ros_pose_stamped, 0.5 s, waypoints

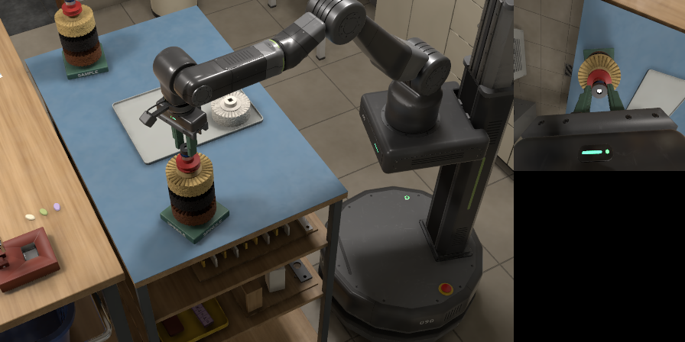R 701 232 257, 0 0 -100, 63 -78 0, 28. Base. Camera 730 1383 1428, -11 -66 -74, -98 18 -2
pose: {position: {x: 0.7006, y: 0.2320, z: 0.2573}, orientation: {x: -0.943, y: -0.333, z: -0.001, w: 0.000}}
gripper: {position: 0.0284}
base: {forward: 0.0000, left: 0.0000, turn_left: 0.000}

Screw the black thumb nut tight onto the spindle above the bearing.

pose: {position: {x: 0.7014, y: 0.2308, z: 0.2572}, orientation: {x: -0.943, y: -0.332, z: 0.000, w: 0.000}}
gripper: {position: 0.0434}
base: {forward: -0.0001, left: 0.0000, turn_left: 0.000}
